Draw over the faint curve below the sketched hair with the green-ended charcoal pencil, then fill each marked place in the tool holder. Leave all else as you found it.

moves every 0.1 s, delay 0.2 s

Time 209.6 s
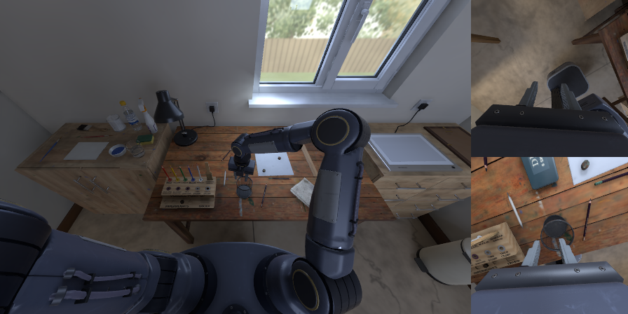C550 R506666356500600500597500475038e553560317 L378630249500600500565500576047e446533254 E500550

R541511542500510499500
R540512542500510499500
R539513542501510500500
R536514538501509500500e512526515
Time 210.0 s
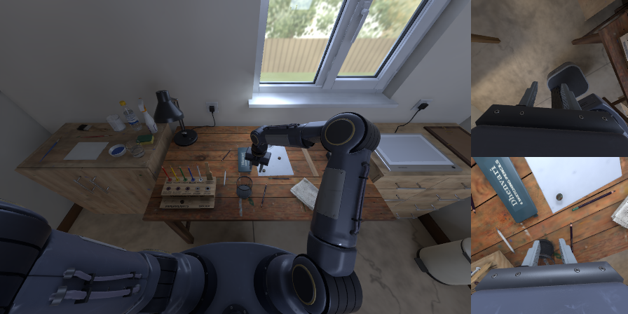C550 R522668370500600500593500464038e561564320 L378630249500600500565500576047e446533253 E500550

R526516527500507500500
R515517515500504500500
R507513507501502500500
R503507504
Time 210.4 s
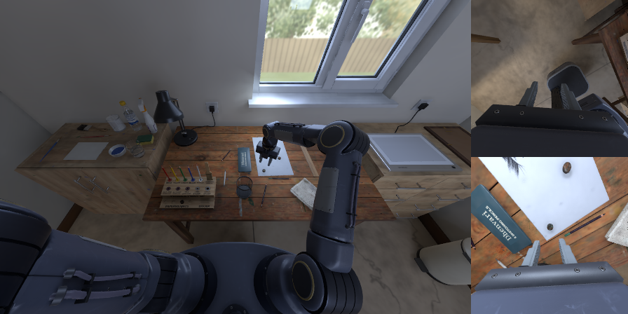C550 R537676387500600499587500451038e566575326 L378630249500600500565500576047e446533253 E500550

R501503501
R501501500
hold
hold
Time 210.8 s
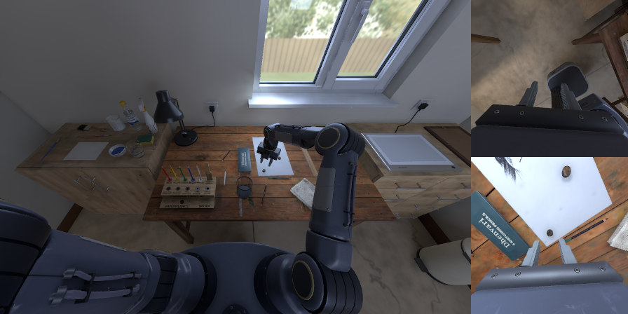C550 R539679388500600500587500450038e566578328 L378630249500600500565500576047e446533253 E500550

R500500499
hold
hold
R499500499
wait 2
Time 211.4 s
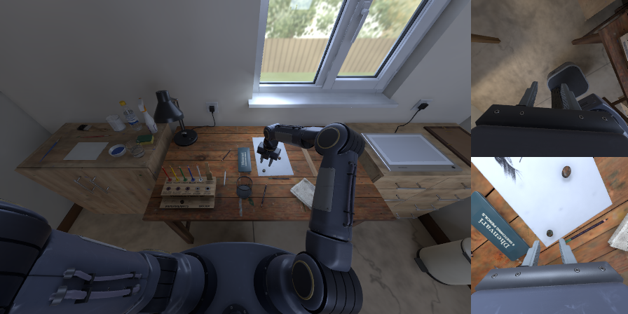C550 R539679388500600500587500450038e566579328 L378630249500600500565500576047e446533253 E500550

hold
R500513498
R500526498500500500497
R500531498
R500527499
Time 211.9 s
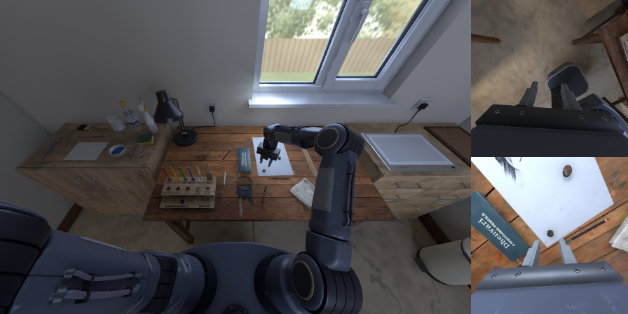C550 R539680389500600500587500450038e566580328 L378630249500600500565500576047e446533253 E500550

R500522499
R500515499501500500497
R500507499
hold
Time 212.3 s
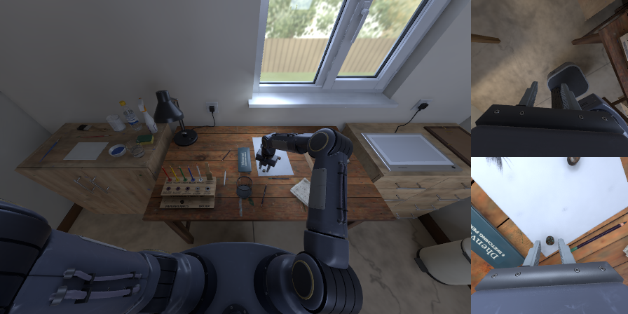C550 R538694388500600500587500450035e564587332 L378630249500600500565500576047e446533253 E500550

hold
R501499499500500500468
hold
hold
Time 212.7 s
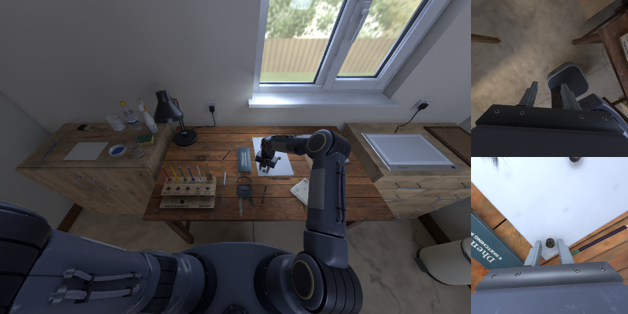C550 R538696388500600500587500450032e564588332 L378630249500600500565500576047e446533253 E500550

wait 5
R500499500
hold
hold
hold
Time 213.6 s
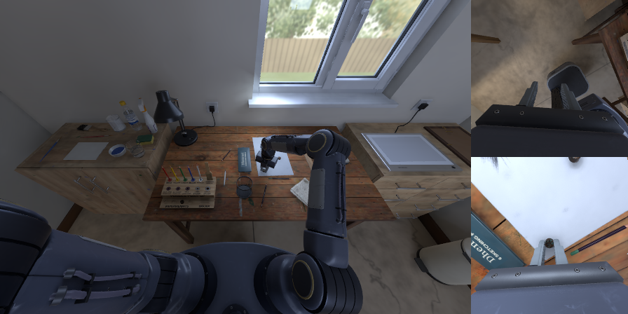C550 R539696388500600500587500450017e564588332 L378630249500600500565500576047e446533253 E500550

R498487498
R494474496
R483469490500499500500
R471469483499497500500e491478491
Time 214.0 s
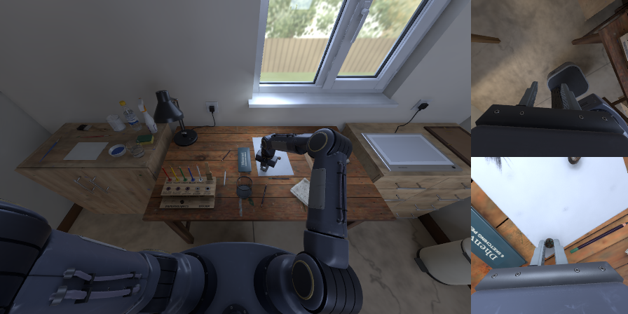C550 R538692388500600501587500450017e564586332 L378630249500600500565500576047e446533253 E500550

R460470479500496500500e486477491
R454472476500496500500e481478491
R451473474500495500500e478480491
R450474473499495500500
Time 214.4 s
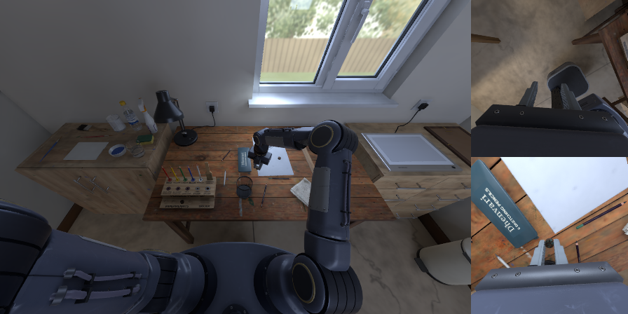C550 R524679381500600501589500454017e560576328 L378630249500600500565500576047e446533253 E500550

R451473473500495500500
R451473473500495500500
R452473475500495500500
R451474474499495500500
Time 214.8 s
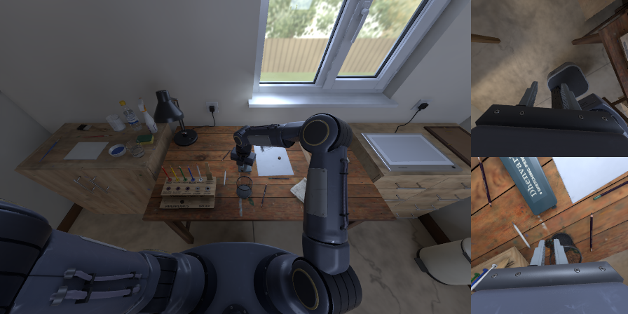C550 R503668370500600501592500461017e550567323 L378629249500600500565500576047e446533253 E500550

R451474474500495501500
R452475474500495501500e477494493
R453478475500495500500e475498494
R451484476500495500500
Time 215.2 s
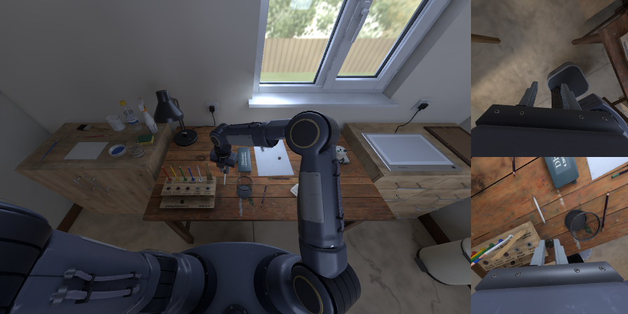C550 R481657359500600500595500468017e539562319 L378630249500600500565500576047e446533253 E500550

R450498478500494500500
R450512479500493500500
R450522481500492501500
R449526482500491501500
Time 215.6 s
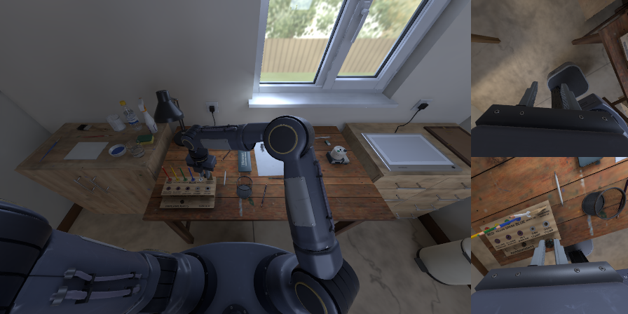C550 R460653349501600500597499476017e526563317 L378630249500600500565500576047e447533254 E500550

R451528483500492501500
R451529482501492501500e458533496
R452527483501492501500e459536493
R455527485500492500500e460539489
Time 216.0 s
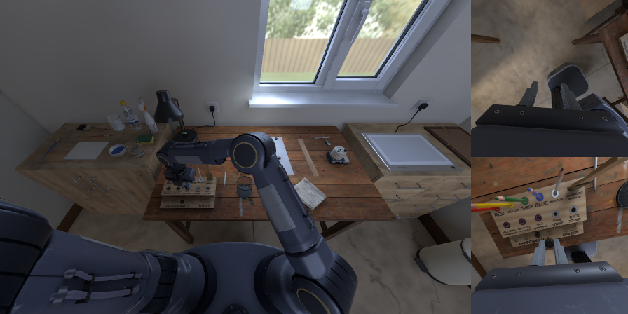C550 R437665342500600500599499488017e507574317 L378630249500600500565500576047e447533254 E500550

R466525492500494500500e469536490
R479521498501496501500
R490513501
R495507501
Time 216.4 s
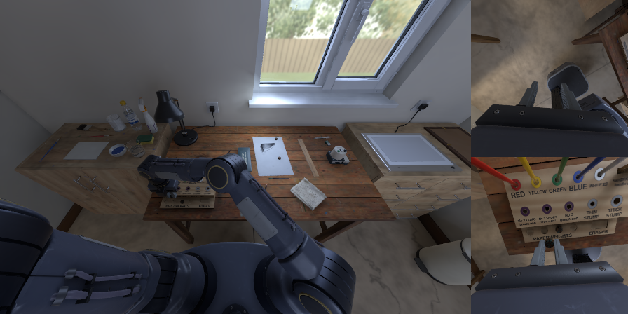C550 R420677337501600500600499498017e491590313 L378630249500600500565500576047e447533254 E500550

R497503500
R499501499500499500500
hold
hold
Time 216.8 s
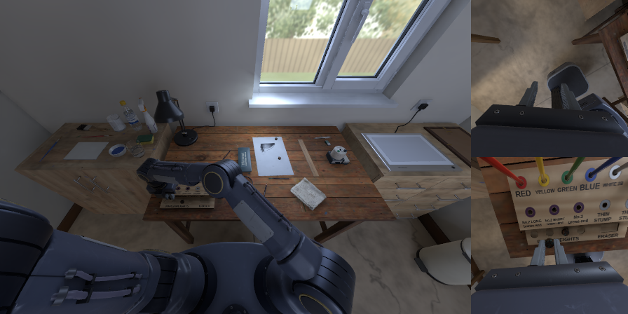C550 R418680338500600500600500499017e487596312 L378630249500600500565500576047e447533254 E500550

hold
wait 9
R502512500504500500500
R502524500509500500500
R502524500511500500500
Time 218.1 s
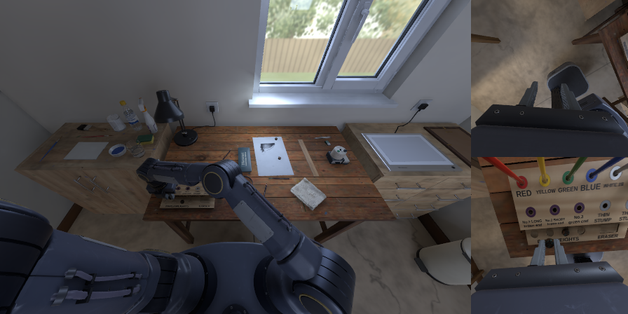C550 R417680338500600501600500500017e487596312 L378630249500600500565500576047e447533254 E500550

R501517500511500500500
R501511499511500500500
R501507499510500501500
R501503499506500501500
